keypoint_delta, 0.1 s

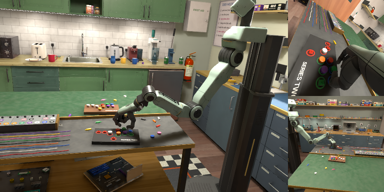R -73 590 1172, -3 100 1, -94 -3 34, 17, tips 22 31 128, 23 82 131, 8 53 88, -14 49 79. Base. Camera 630, 2 31 95, 100 -7 0

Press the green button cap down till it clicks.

R485497503487501506495499503t500500500i500500500m500500501r500500500
